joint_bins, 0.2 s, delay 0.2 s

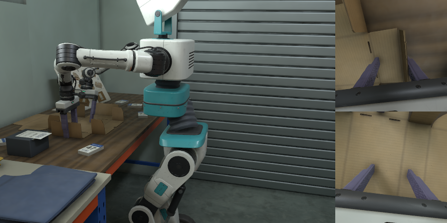R joints 93 26 -116 78 -66 51 -47, 526 -71 18, 1 35 -94, 100 -2 0, 95. L joints 96 31 -117 94 -83 62 -122, 475 142 17, 0 -7 -100, 1 100 -7, 68. Torso joints 330. Base. Camera -254 1376 483, 20 -95 -25, -98 -21 3

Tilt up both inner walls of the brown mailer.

128 128 128 128 128 128 128 189 134 126 133 130 133 136 131 132 128 128 128 128
